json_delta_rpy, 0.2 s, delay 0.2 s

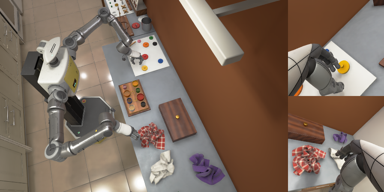R 577 -458 1116, 0 0 -100, 97 -26 0, 104, tips 9 -10 133, 25 112 135, 7 113 135, -11 113 131. L 606 233 947, -1 1 -100, -99 -11 1, 36, tips 14 -25 134, 26 -76 135, 7 -77 135, -11 -44 71. Base. Camera 723 -833 2366, -3 46 -89, 100 1 -3

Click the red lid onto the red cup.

{"left": {"position": {"x": 19.7, "y": 40.7, "z": -0.6}, "rotation": {"roll": -0.3, "pitch": 0.0, "yaw": 1.7}}}
